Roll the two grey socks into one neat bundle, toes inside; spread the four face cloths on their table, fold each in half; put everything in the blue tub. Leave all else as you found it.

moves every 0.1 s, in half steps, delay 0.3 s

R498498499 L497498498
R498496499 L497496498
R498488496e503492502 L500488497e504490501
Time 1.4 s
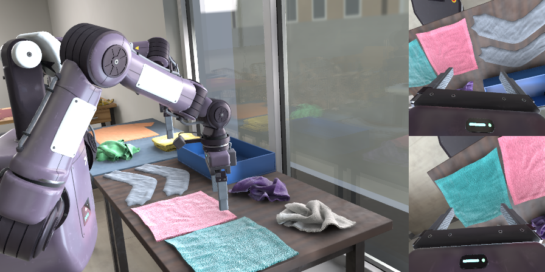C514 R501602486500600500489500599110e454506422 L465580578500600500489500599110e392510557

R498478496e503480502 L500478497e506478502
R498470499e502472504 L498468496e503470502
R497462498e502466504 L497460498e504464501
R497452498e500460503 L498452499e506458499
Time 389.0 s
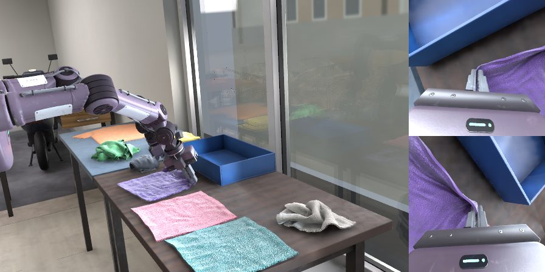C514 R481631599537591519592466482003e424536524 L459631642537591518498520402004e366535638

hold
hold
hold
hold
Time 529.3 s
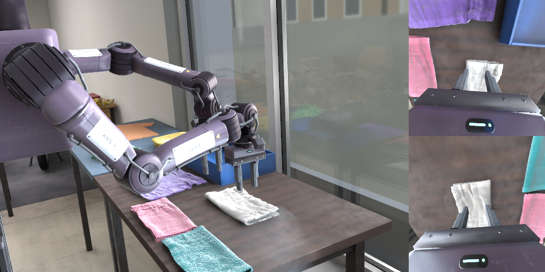C514 R521614532500600500410500455039e455574472 L497614573501600500590499544038e430516587

R498498499
hold
R496496499 L496498499
R496496499
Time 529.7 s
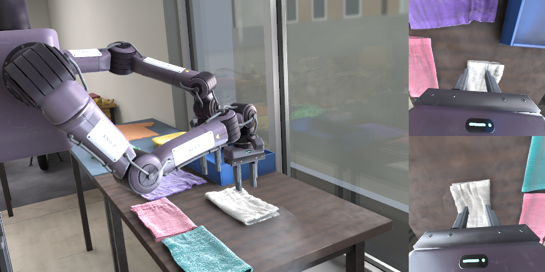C514 R522615532500600500410500455039e454575472 L497614573500600500590500544038e430516588

hold
hold
hold
B500502500
B499509500
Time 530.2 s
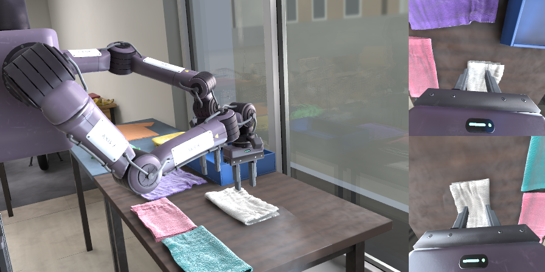C514 R521614532500600500411500455039e454575472 L497614573500600500590500544038e430516588

B499519500
B498528499
R493498507 B498537499
B497545500
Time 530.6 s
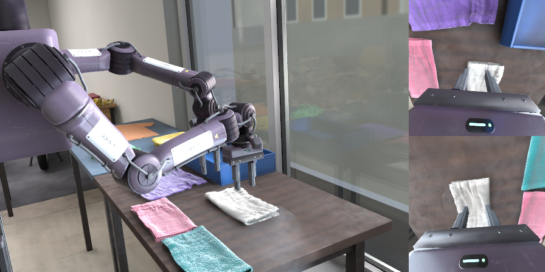C514 R520614534499600500410500455039e453575474 L496614574500600500590500544038e429516589

B497550500
B497554499
B497558499
B496560499
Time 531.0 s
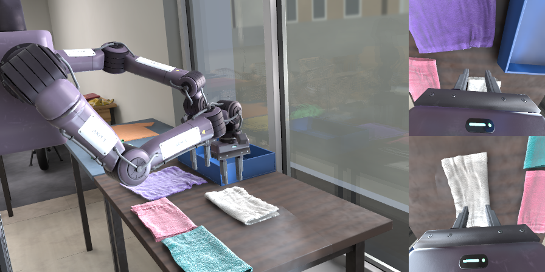C514 R512614547499600500410500456039e445575487 L488614587500600500590500544038e421516603

B496560499
B497559499
B497556499
B497551499
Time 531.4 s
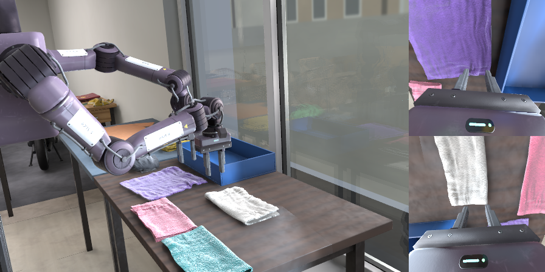C514 R500615569499600500410500456039e433575509 L476614609500600500590500544038e409516625

B497546499
B498539499
B498530499
B498521500
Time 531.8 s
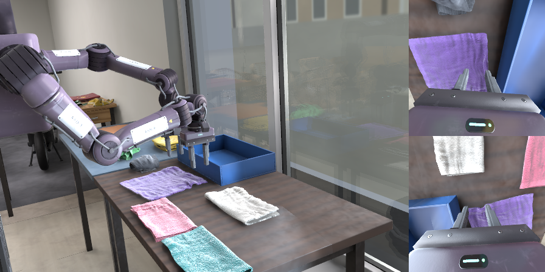C514 R487614591500600500410500456039e420575531 L463615631500600500590500544038e397516647

B499512500
hold
hold
hold
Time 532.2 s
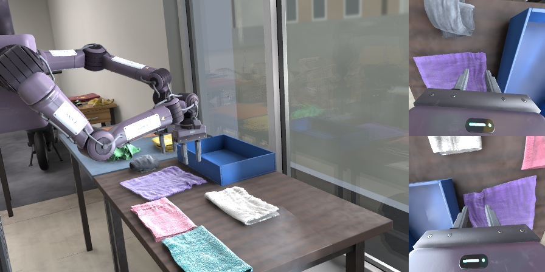C514 R480614603500600500410500456039e413575543 L456615643500600500590500544038e390516659

hold
hold
hold
hold
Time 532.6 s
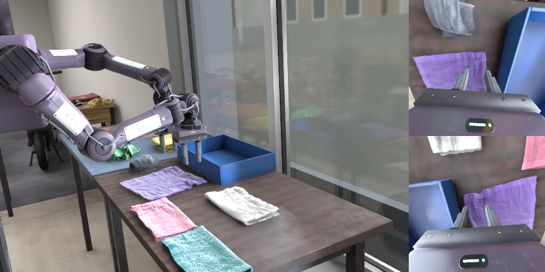C514 R480615602499600500410500456039e413575544 L457614643500600500590500543038e389516659

hold
hold
R506524502500494500500 L499522502500494500500
R514548508500488500500 L499548504500488500500
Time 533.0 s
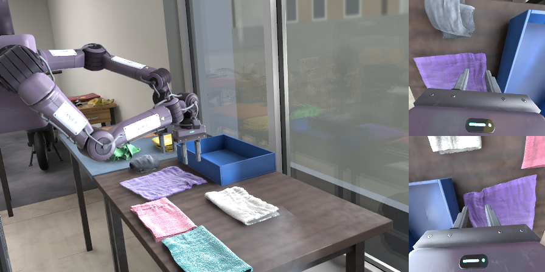C514 R480614603500600500410500456039e413575544 L456614644500600500590500544038e389516660

R516552509500486500500 L499554504500486500500
R514546508501486498500 L499548504500486500500
R509542504501486498500 L499542502500486500500
R504536501501488498500 L497536500501486498500
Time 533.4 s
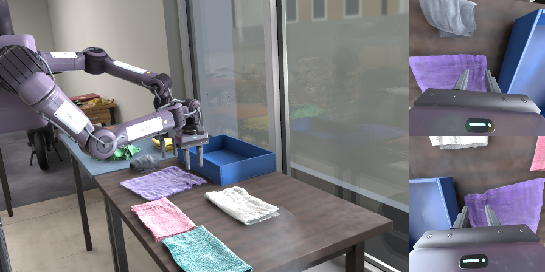C514 R482621604499600500413499451039e414574544 L456621644500600500587500549038e390520658

R501532498501492498500 L496532499
R498530499 L497530498500498500500
R498524499500500500500 L498522499
R498516496500500500489 L497516498500500500491
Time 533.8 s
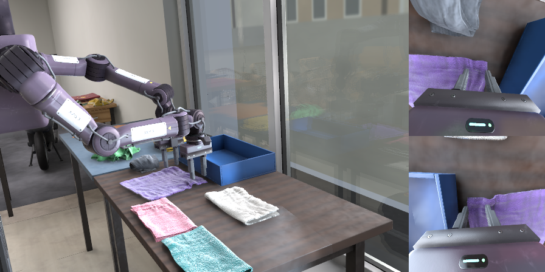C514 R484631606500600500418500443039e416572545 L457631645500600500582500557038e391526656

R496508495 L494508498
R492502494500500500490 L492502494500500500490
R487502491 L487502491500500500490
R485502489 L485502489500500500490
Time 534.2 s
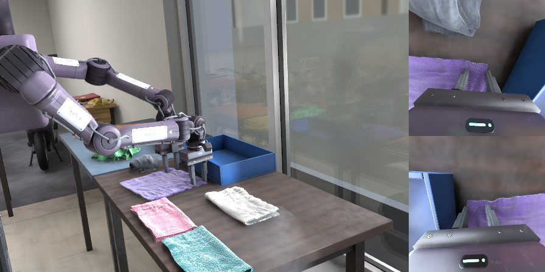C514 R484635606500600500418500442039e417571545 L457635645500600500582500558038e392530654

R487502491500500500490 L486502492500500500490
R489502492500502500490 L487502493500500500492
R493502493500502500490
R496502495499500502490
